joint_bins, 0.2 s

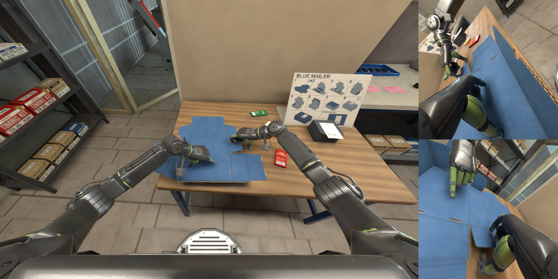R joints 40 30 -39 67 85 -58 -59, 562 -159 21, 8 18 -98, 42 88 20, 37, tips 15 11 113, 15 83 115, 6 44 74, -10 40 66, -22 39 60. L joints 35 27 -52 95 57 -62 -37, 451 36 12, 15 3 -99, -16 99 1, 74, tips 15 13 122, 15 -107 123, 6 -44 74, -10 -40 66, -22 -39 60. Torso joints 458. Base. Head 0 50. Camera 97 -1 623, 64 0 -77, 0 -100 0

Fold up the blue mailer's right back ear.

129 123 125 131 121 131 137 100 128 128 128 128 128 128 128 128 128 128 128 128 128 128 128 128 128 128 128 128 128 128 155 128 128 128 128 128 128 128 128 128 128 128 128 128 128 128 128 128 128 128 128 128
